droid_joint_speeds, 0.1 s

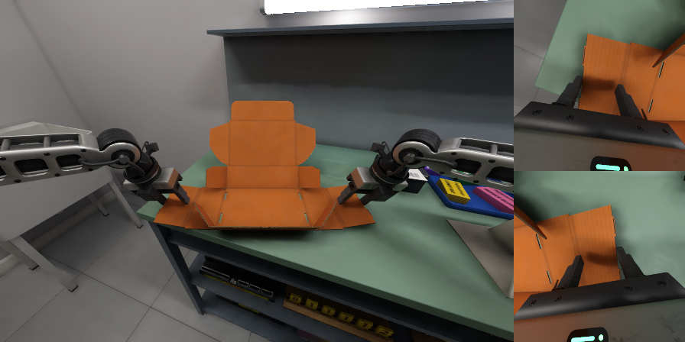R joints 96 64 -100 107 -96 67 -138, 484 -276 893, 31 12 -94, 6 -99 -11, 61. L joints 105 57 -111 108 -94 63 -132, 487 237 892, 30 -12 -95, -8 -99 11, 61. Torso joints 348. Base. Head 0 34. Camera 128 0 1239, 82 0 -57, 0 -100 0

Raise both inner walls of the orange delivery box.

[-0.12, 0.18, 0.16, -0.16, 0.54, -0.28, -0.16, 0.45, -0.13, 0.22, 0.18, -0.14, 0.53, -0.24, -0.23, 0.45, 0.000, 0.000, 0.000, 0.00, 0.00, 0.00]
